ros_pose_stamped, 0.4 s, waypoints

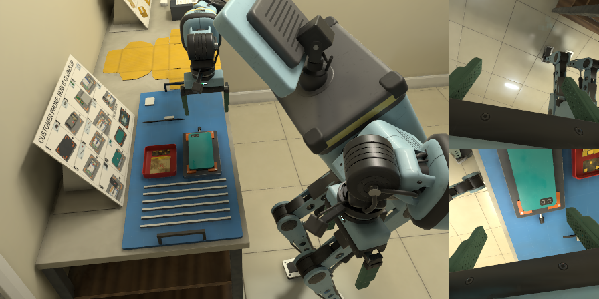R 387 -194 963, 0 0 -100, 98 -18 0, 110. L 279 425 1067, 0 0 -100, 0 -100 0, 110. Base. Camera 557 736 1662, -17 -72 -68, -96 27 -4
right_pose: {position: {x: 0.3869, y: -0.1943, z: 0.9626}, orientation: {x: 0.768, y: 0.640, z: -0.001, w: 0.001}}
right_gripper: {position: 0.1099}
left_pose: {position: {x: 0.2789, y: 0.4253, z: 1.0667}, orientation: {x: -1.000, y: 0.000, z: 0.000, w: 0.000}}
left_gripper: {position: 0.1100}
base: {forward: 0.0000, left: 0.0000, turn_left: 0.000}

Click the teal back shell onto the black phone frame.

finished: true
